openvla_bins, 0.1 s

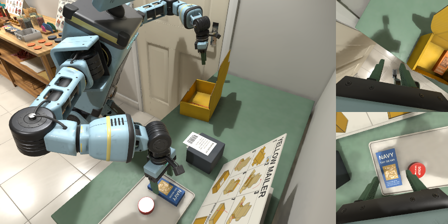R -17 238 730, 6 81 59, -56 52 -65, 74. L 212 -302 1247, 16 79 59, -24 62 -75, 42. Base. Camera 715, 0 -77 -64

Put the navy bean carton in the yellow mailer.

131 135 133 128 128 128 172 128 128 128 128 128 128 97 128 128 128
